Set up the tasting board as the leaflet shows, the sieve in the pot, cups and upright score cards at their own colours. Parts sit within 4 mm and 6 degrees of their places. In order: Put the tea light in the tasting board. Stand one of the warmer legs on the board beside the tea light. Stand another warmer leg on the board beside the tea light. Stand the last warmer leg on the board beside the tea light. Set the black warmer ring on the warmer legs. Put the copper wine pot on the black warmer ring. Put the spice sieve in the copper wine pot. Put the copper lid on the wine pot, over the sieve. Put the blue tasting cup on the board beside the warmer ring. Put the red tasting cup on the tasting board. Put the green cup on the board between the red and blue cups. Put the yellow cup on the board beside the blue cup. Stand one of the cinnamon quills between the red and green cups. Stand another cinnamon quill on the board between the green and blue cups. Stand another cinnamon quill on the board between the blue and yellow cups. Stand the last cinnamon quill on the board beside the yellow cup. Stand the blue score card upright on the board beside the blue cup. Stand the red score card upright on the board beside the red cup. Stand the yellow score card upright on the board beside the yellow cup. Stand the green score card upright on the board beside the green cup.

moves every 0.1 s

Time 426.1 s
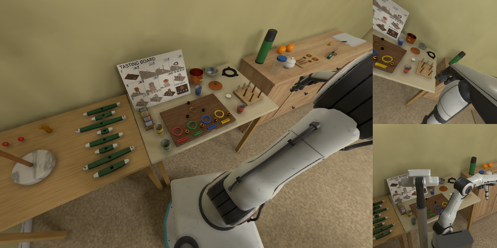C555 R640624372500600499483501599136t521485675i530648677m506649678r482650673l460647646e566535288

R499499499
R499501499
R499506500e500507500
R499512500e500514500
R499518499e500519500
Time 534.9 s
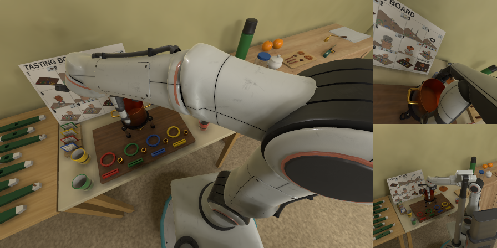C555 R444615349500600499506501600096t523504677i533622678m509621678r486561579l469560572e534527265

hold
R501500499
Rt500530499m500487499
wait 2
R501498500500500500500
hold
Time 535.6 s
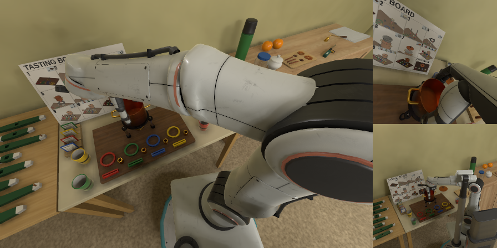C555 R444615348501600500506500600096t522504677i533622678m509621678r486561579l469560572e534527265

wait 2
R501500500t500518500i499491500m500492499
Rt500503500i500498500m500499500
R501501500t500499500i500501500m500501500
Rt500499500i500502500m500502500
Rt500499500i500502500m500502500
Rt500498500i500502500m500502500
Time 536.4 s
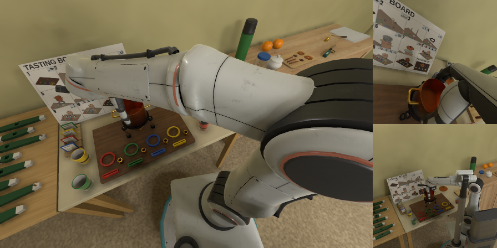C555 R444615349501600500506500600102t521501676i533625678m509624678r486561579l469560572e534527265

Rt500493500i500510500m500510500r500499502l501498503
Rt500493500i500511500m500512500r500499505l501497504
Rt500497500r500496507l501497508
Rt500501500r500498508l500499505
R501495500t500503500r500500505l500499503
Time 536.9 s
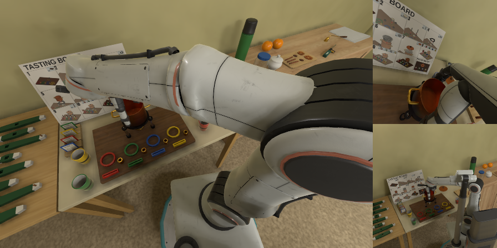C555 R444615349501600500506500600119t521496676i533636678m509636678r486557589l469556580e534527265

R502485500t500502500r500501505l500500502
R502473502r500500503l501500502
R504461506r500500503l501500502
R507457514t500496500i500504500m500504500r500499502l501500503
R512462527
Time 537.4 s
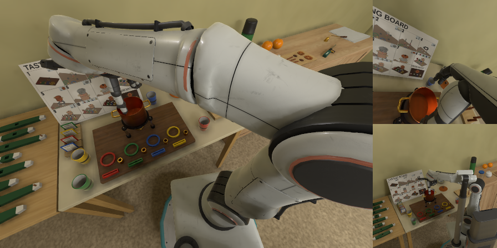C555 R446598353500600500506500600123t521494676i534639678m509638678r486557594l470556584e535527264

R516475539l500500502
R519492546
R520507548
R520516548
R520520547
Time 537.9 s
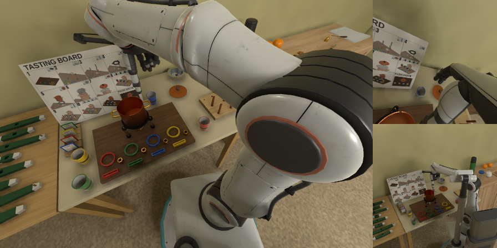C555 R456598378501600498506502600125t521493676i534640678m509640678r486557594l470556585e529527269

R519520547
R519520547
R520520547
R520520546
R519520546
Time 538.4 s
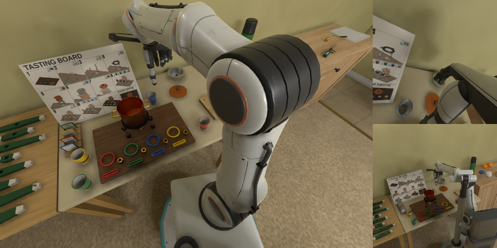C555 R465608402501600497506502600125t521493676i533640678m509640678r486557594l470556585e522530283

R519521547
R519520546
R520520546
R520520547
R519521547502500500500
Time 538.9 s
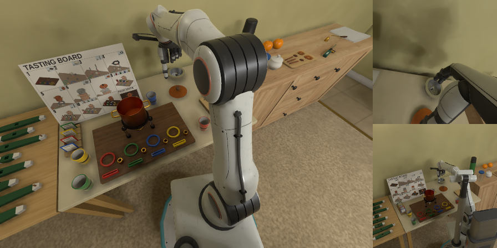C555 R475619428501600497506503600125t521493676i533640678m509640678r486557594l470556585e518537302

R519520546
R518520544
R516520538
R512520529
R506517516
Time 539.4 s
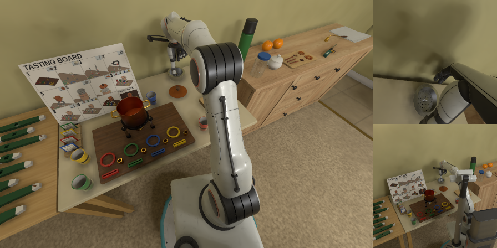C555 R484632450501600497506502600125t521493676i533640678m509640678r486557594l470556585e516548320

R502512505
R500507500
R500503499
hold
hold
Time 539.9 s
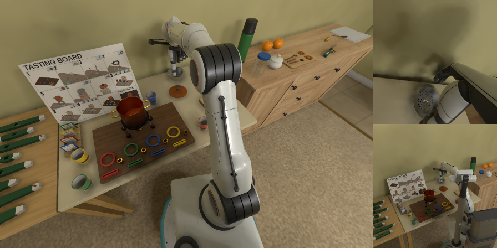C555 R484635451501600499506501600125t521493676i533640678m509640678r486557594l470556585e516549321

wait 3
R500499499
hold
hold
R501499499
hold
R501502499
R501509499501499501500
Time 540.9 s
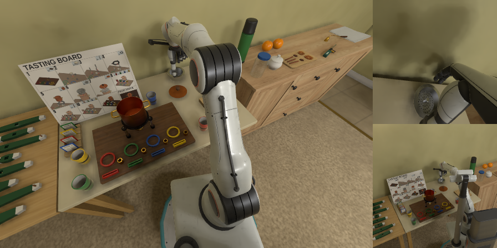C555 R484635451501600499506501600125t521493676i533640678m509640678r486557594l470556585e516549321

R501514498
R501513498
R500509499
R500504499
R501501499
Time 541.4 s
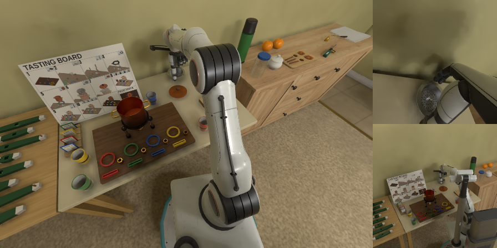C555 R484641451500600500505500600125t521493676i533640678m509640678r486557594l470556585e516550322

hold
hold
Rt500505500i500495500m500496500
Rt500506500i500494500m500495500
Rt500506500i500495500m500495500
Rt500505500i500495500m500495500
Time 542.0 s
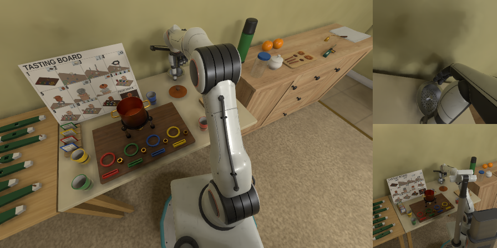C555 R484641451500600500505500600113t522500676i533633678m509634678r486557594l470556585e516550322

Rt500506500i500494500m500495500
Rt500506500i500494500m500495500
Rt499500500i500499500m500495500
Rt500502500i500499500m501500500
Rt500507501i500497501m500499500r500500498l501500499
Rt501512501i500495501m500497500r500500496l501500496
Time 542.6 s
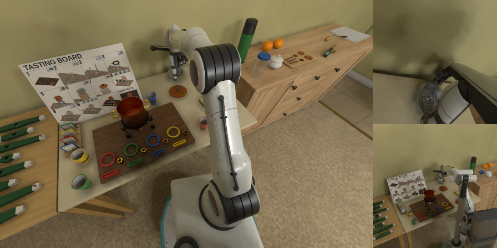C555 R484641451500600500505500600105t521503677i534629678m509630678r486557593l470556584e516550322

Rr500500496
Ri499494500m500496500r500500496l501501496
Rr500500496l501501496
Rr500500496
Rr499501496l500501497
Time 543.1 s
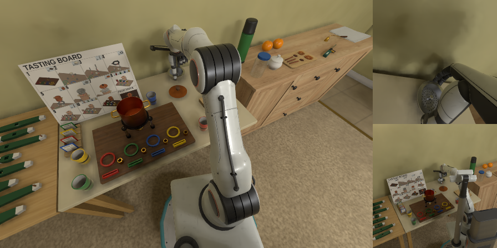C555 R484641451500600500505500600104t522504677i534629678m509630678r487557586l470557578e516550322

R500495499r499501496l500501497
R500486499
R499473496r500501497l500501497
R497460490
R494454482
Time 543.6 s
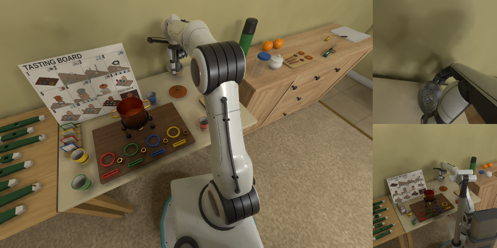C555 R483631449500600500505500600104t522504677i534629678m509630678r486558581l469559574e517547318

R490456472r499502499l500501499
R487465463
R483473456
R482480452r500502499
R482483451
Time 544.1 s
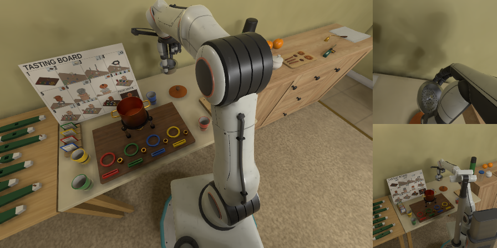C555 R474613426500600501505499600104t522504677i534629678m509630678r486560580l469560573e519536300

R482483451
R481483451
R481483450
R482483450
R482483450
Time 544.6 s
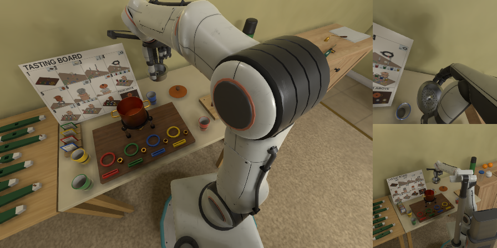C555 R464603400500600502506498600104t522504677i533629678m509630678r486561580l469560573e523529281

R482483451
R481483450
R481483450
R482483451
R482483451
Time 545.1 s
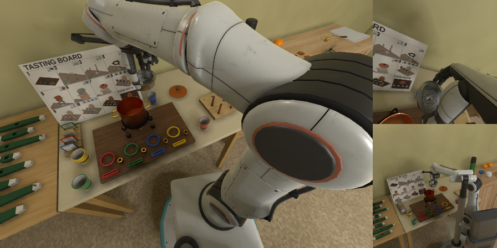C555 R453594373500600502506498600104t522504677i533629678m509630678r486561580l469560573e530527268

R481483451
R481484451
R483491455
R486506462498500500500
R490517473
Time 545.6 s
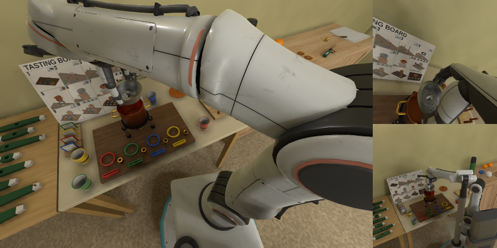C555 R444591350500600502506498600104t522504677i533629678m509630678r486561580l469560573e536527263

R495519487
R499514496
R501508500
R501503500
hold
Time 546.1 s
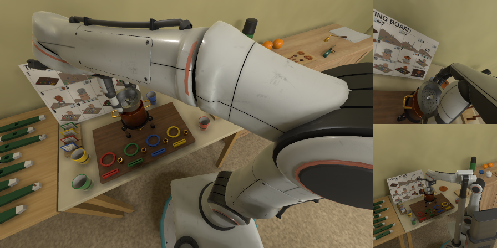C555 R443597348500600501506499600104t522504677i533629678m509630678r486561580l469560573e536527264

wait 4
R502499501
hold
hold
hold
R501506498
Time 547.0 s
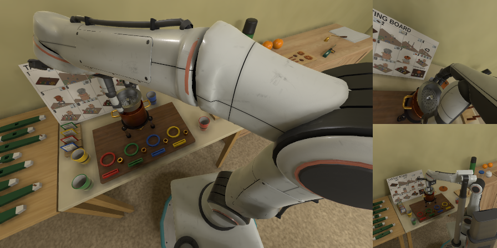C555 R443597348500600501506499600104t522504677i533629678m509630678r486561580l469560573e536527264

R501514497
R501519498
R501518500
R501515500
R501509500
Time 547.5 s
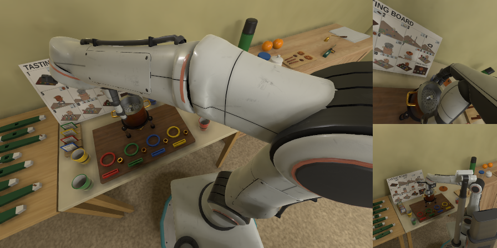C555 R443606347500600500506500600104t522504677i533629678m509630678r486561580l469560573e535527264

R502504500
R502501500
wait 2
Rt500505500i500497500m500498500
Rt500499500i500499500m500499500
Ri500501500m500501500
Rt500499500i500502500m500502500
Rt500499500i500503500m500503500
Rt500498500i500503500m500503500
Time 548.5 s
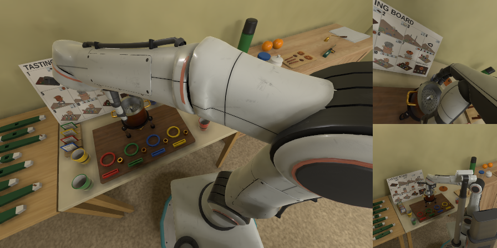C555 R443607348500600500506500600110t521501677i534632678m509633678r486561580l469560573e536527264

Rt500492500i500508500m500508500r500497504l501497503
Rt500493500m500506500r500496505l500498504
Rr500498508l501497508
Rr500499505l501499505
R501494500r500500503
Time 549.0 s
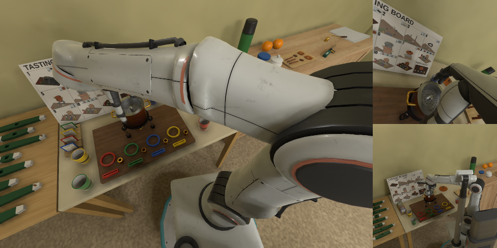C555 R443607348500600501506499600124t521494676i534639678m509639678r486557588l469556580e536527264

R501485500r500500503l500500502
R505476506t500506500i500494500m500495500r500500506l501499504
R512471517500499500500t500512500i500488500m500489500r500500505
R520478528500497500500t500512500i500488500m500488500
R526493536500496500500t500512500i500488500m500488500
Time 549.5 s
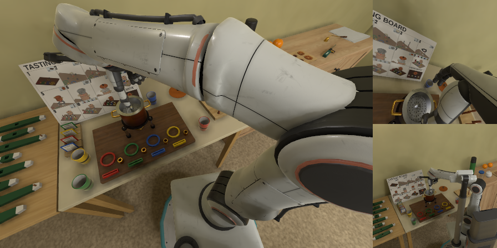C555 R447596355500600500503500600102t522505677i534628678m509629678r486557594l470555584e537527263

R529504542500495500500t500512500i500487500m500488500
R530508543501495500500t500511500i500488500m500488500
R530509543502496500500t500510500i500488500m500488500
R531509543502496500500t500510500i500488500m500488500
R531509543501495500500t500509500i500488500m500488500
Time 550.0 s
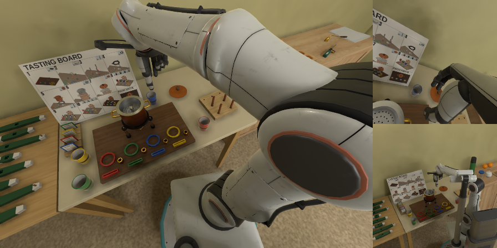C555 R463600378500600499494501600065t522522677i534608678m509609678r486557594l470555584e534527264

R530509543501495500500t500509500i500488500m500488500
R530511543502496500500t500510500i500495500m500494500
R529513542502496500500t500505500i500499500m500499500
R528518539502496500500t500502499i500497499m500497499r500500499l500500499
R526525537502497500500t500501500i500498500m500497500r499500500l500500501
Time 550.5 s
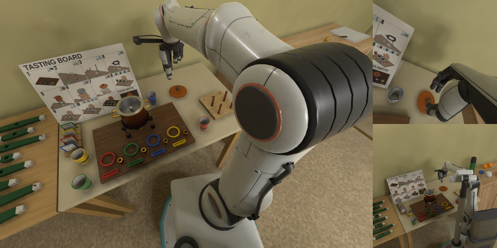C555 R480609403501600499484501599042t522533676i534596678m509597678r486557593l470555584e529528275

R522533531502497500500i500501500m500499500r499500500
R518541525502497500500t500504500i500499500m500499500r500500499l500501499
R513544517t500502500i500499500m501500500r501500500l501500500
R507541509t500502500i500499500m500499500
R503533503501500500500t500505499i500498500m500497499r500500498l501500499
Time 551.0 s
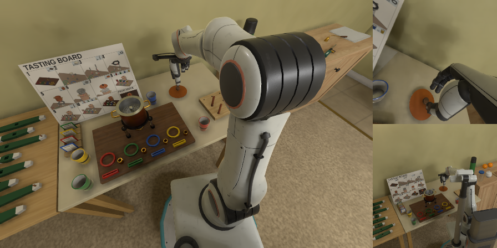C555 R487630413501600499480501598038t522536676i534596678m509596678r486557594l470555585e527530288

R501522500t500501500i500501500m499500500r499500500l500501500
R501513499i500501500m500501500r500500501l500500501
R500506499l500500501
hold
hold
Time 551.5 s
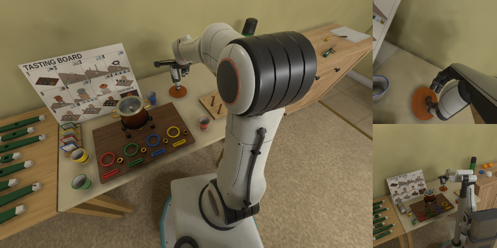C555 R487635413501600500480500598038t522537676i534596678m509596678r486557594l470556585e526531290

hold
hold
hold
R500499498
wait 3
R501508500
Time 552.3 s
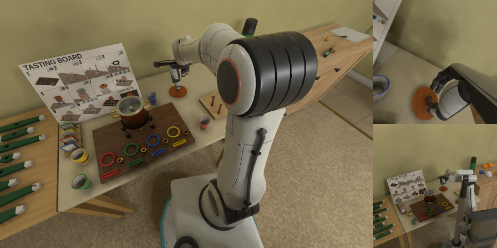C555 R487636413501600500480500598038t522537676i534596678m509596678r486557594l470556585e526531290

R501515500500499500500
R500516499
R500510499
R501506499
R501503499
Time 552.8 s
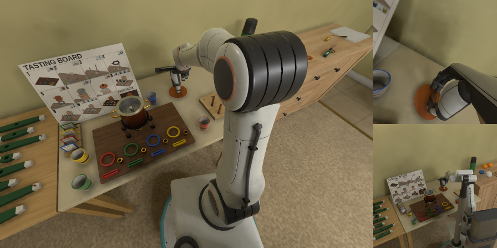C555 R487643413501600500479500598038t522537676i534596678m509596678r486557594l470556585e525532293

hold
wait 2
Rt500505500i500496500m500495500
hold
Ri500496500m500495500
Rt500504500i500496500m500495500
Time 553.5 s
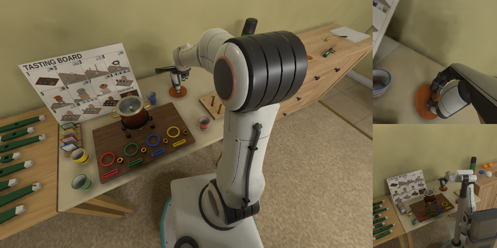C555 R487643413501600500479500598029t522542676i534592678m509591678r486557594l470556585e525532293

Ri500496500m500495500
Rt500499500i500496500m500495500
Ri500496500m500495500
Ri500496500m500495500
Ri500495500m500495500
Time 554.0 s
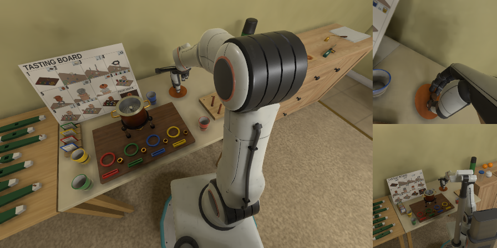C555 R487643413501600500479500598021t522542677i534586678m509583678r486557594l470556585e525532293

Ri500495500m500501500
Ri500495500
Ri500495500
Ri500495500
Ri500495500
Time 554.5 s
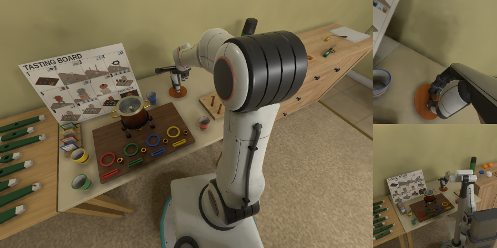C555 R487643413501600500479500598019t522541677i534578678m509584678r486557594l470556585e525532293

Rt500503499i499499499m500499499
Rt500507499i499498499m500497499r500500497l500500498
Rr500500496l501500496
Rr500500496
Rt500506499i499497499m500497499r500500496l501501496
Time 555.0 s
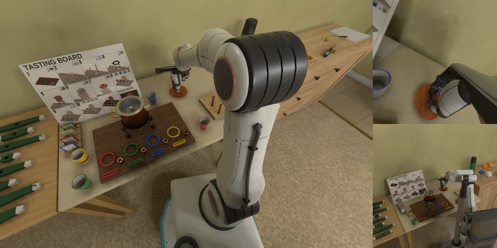C555 R487643413501600500479500598015t522544676i534577678m509583678r486557590l470556581e525532293

Rt500507498m500496498r500500496l501501496
Rr500500496
Rt500509498i499495498m500494498r500501496l500501497
Rr499501496l500501497
R501494499i499496499r499501496l500501497
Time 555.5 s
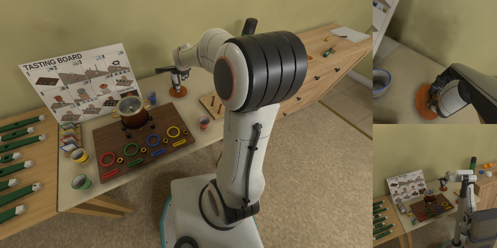C555 R487643413501600500479500598013t521544676i533576677m509582678r486558584l470558576e525532293

R502485498
R506476490t501509498r500502498l500501498
R512471475t501511497m499494497r500502498
R516473467t501512497i499495498m499493497
R517477467r499502499l500501499
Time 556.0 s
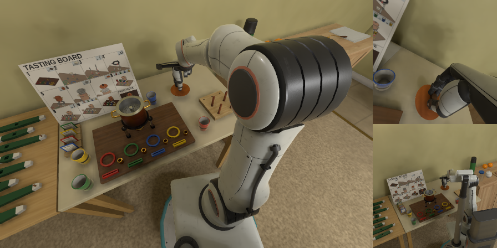C555 R491631404501600501479499598013t521545676i533576678m509582678r486559580l469559573e529528280

R514484473r499502499
R510490482
R505495490
R503497495
hold
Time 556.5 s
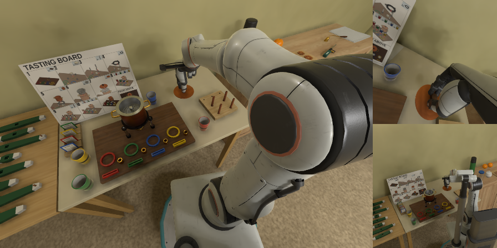C555 R496627396501600500479500598013t521545676i533575678m509582678r485561579l469560572e532527270

R501498499
hold
hold
hold
B498501500
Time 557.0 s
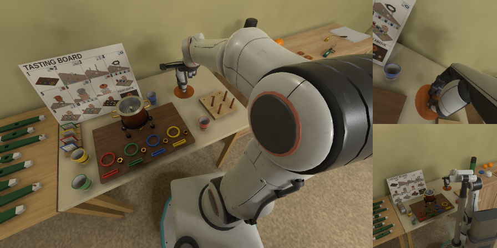C555 R496626395501600500479500598013t521545676i533575678m509582678r485561579l469560572e532527270

Ri499497499m500492497 B491505500
B480511500
B470517500
B461521500
B455525500
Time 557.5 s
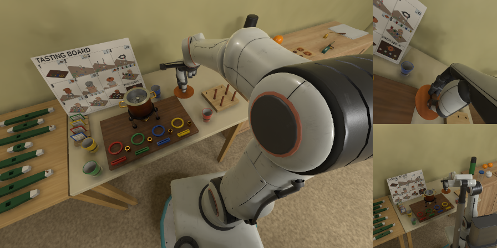C554 R494625397501600499481501598013t522545676i533576678m509582678r485561579l469560572e530526273

B449528500
B446530500
B443531500
B444531500
B448529500
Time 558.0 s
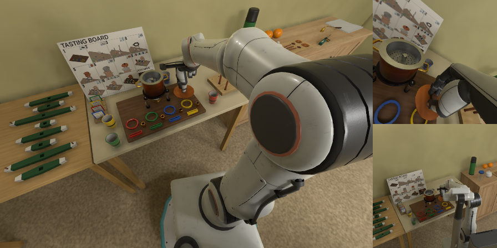C555 R491629393501600500479500598013t522545676i533576678m509582678r485561579l469560572e529530271

B451527500
B458523501
B465519501
B474515500
B484509500
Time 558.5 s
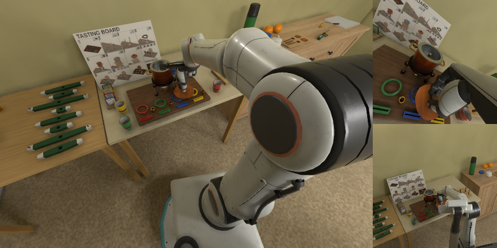C555 R492629392501600500479500598013t522545676i533576678m509582678r485561579l469560572e529530267

hold
Rt500512497i500497499m499491496
R501500501
hold
hold
R501497499
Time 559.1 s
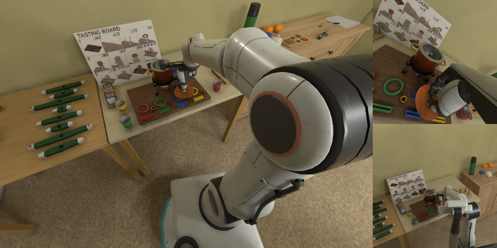C555 R492630392501600500479500598012t522545676i534575678m509582678r485561579l469560572e529530267

R500490499
R500480500
R499468500
R498458502
R496453503
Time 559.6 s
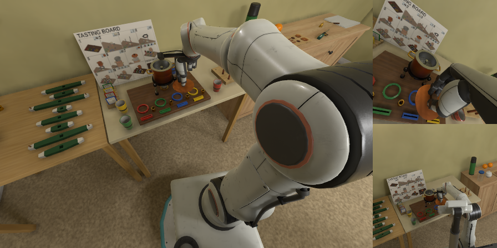C555 R492619393501600500479500598012t522545676i534575678m509582678r485561579l469560572e530530264

R492452506
R486455511
R479460516
R471473522
R465485526
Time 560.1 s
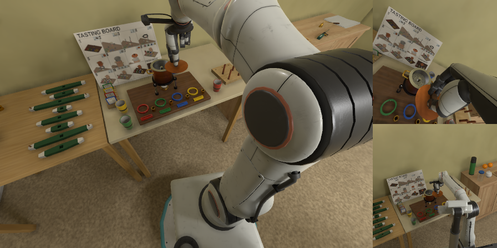C555 R482595401501600500479500598012t522545676i534575678m509582678r485561579l469560572e527531272

R462496529
R463501528
R469507523
R478510516
R489510509
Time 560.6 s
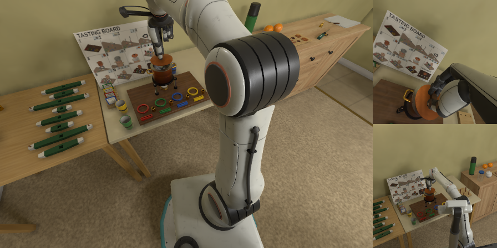C555 R464597414502600499479502598012t522545676i534575678m509582678r485561579l469560572e518535289

R497508503
R501505500
R502502499
hold
hold
